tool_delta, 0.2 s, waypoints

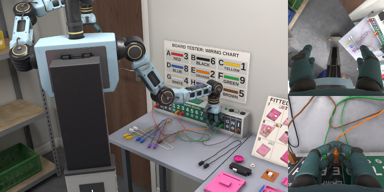R 326 878 1559, 0 100 0, -75 0 66, 0, tips 19 -5 131, 19 5 131, -19 11 130, -19 -10 130. L -307 405 1700, 0 100 0, 99 0 11, 112, tips 19 66 131, 19 -66 131, -19 -66 131, -19 66 131. Base. Camera 936, -2 40 91, 100 5 0

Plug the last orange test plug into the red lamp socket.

R488500501500500500501t500528480i500459465m500461470r500539470 L501501500500500500500 B500500500
